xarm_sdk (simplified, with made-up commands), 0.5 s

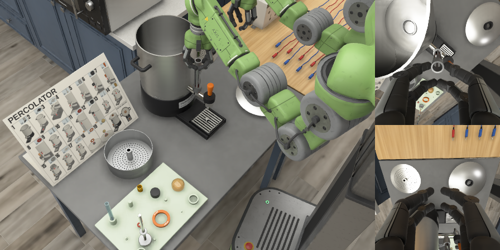R 494 -370 270, 0 0 -100, -97 26 0, 12, tips 19 -14 146, 18 14 147, -18 14 147, -18 -14 146. L 525 -50 316, 0 0 -100, -92 -39 0, 22, tips 20 19 146, 18 -19 147, -18 -7 142, -18 7 142. Base. Camera 137 813 1256, 26 -53 -81, -89 -45 1
right.set_servo_cartesian([493.5, -370.2, 269.7, -179.9, -0.1, -104.8])
right.set_gripper_position(80)
right.move_thumb(18.6, -13.7, 146.2)
right.move_index(18.4, 14.1, 146.7)
right.move_middle(-18.4, 13.7, 146.6)
right.move_ring(-18.4, -14.1, 146.3)
left.set_servo_cartesian([525.5, -50.4, 316.0, 180.0, -0.1, -67.0])
left.set_gripper_position(149)
left.move_thumb(19.6, 18.7, 146.3)
left.move_index(18.4, -19.4, 146.6)
left.move_middle(-18.4, -7.1, 142.3)
left.move_ring(-18.4, 6.8, 142.3)
base.move(0.0, 0.0, 0.0)

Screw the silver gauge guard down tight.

right.set_servo_cartesian([493.6, -370.0, 269.7, -179.9, -0.2, -104.8])
right.move_middle(-18.4, 13.5, 146.6)
left.set_servo_cartesian([515.0, -62.9, 315.6, 180.0, 0.1, -12.1])
left.set_gripper_position(187)
left.move_thumb(19.6, 22.1, 146.2)
left.move_index(18.4, -21.7, 146.4)
left.move_middle(-18.4, -11.6, 143.3)
left.move_ring(-18.4, 12.3, 143.4)
base.move(0.1, 0.1, 0.0)
